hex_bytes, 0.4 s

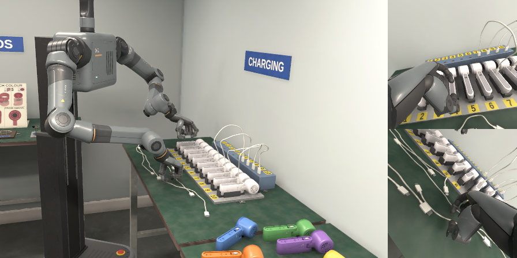R -73 614 1430, -1 100 0, 79 1 62, 6, tips 17 30 108, 25 62 109, 6 44 75, -13 40 66. L -7 488 1658, 21 91 -36, -84 -2 -54, 15, tips 17 -25 108, 26 -68 109, 6 -44 75, -13 -40 67. Base. Camera 627, 1 25 97, 100 -5 0

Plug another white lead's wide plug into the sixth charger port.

7FF80A8B7800800800EF9800800800800800800800800800800800800800800800800800800D85800800800800800800800800800800800800800800800
